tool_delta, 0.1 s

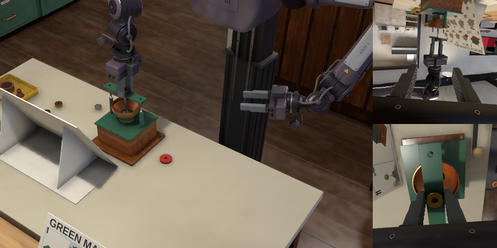R -158 994 1368, 0 100 0, 56 0 83, 28. L 206 972 1303, -97 12 21, -21 0 -98, 53. Base. Camera 1200, 2 63 77, 100 -3 0

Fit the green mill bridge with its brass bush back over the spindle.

R500500503500500500491 L500500500 B500500500
